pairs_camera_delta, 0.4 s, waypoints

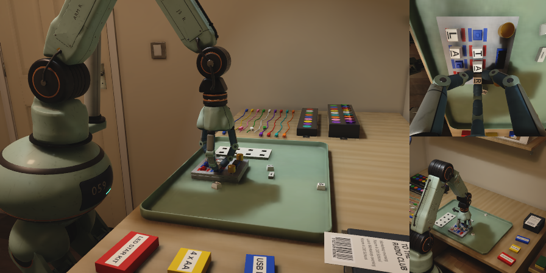R 31 66 889, 3 96 27, 66 18 -73, 19, tips 0 -18 147, 15 8 147, -15 9 146. Base. Camera 352, -4 -96 -27

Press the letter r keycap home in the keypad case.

position x=+0 y=+0 z=+0 grip=+7 thumb thumb_x=+0 thumb_y=-4 thumb_z=+0 index index_x=+4 index_y=+2 index_z=+0 middle middle_x=-3 middle_y=+2 middle_z=+0 | base forward=+0 left=+0 turn_left=+0.0
